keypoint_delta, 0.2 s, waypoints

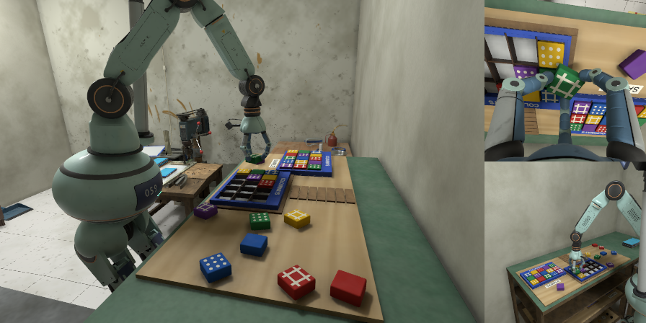R 31 277 983, 0 100 0, 65 0 76, 48, tips 0 -29 146, 29 16 146, -29 16 146. Base. Camera 366, -1 29 96, 100 5 0

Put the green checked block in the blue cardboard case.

R474499454516501505483501492t500514495i478489491m522490492
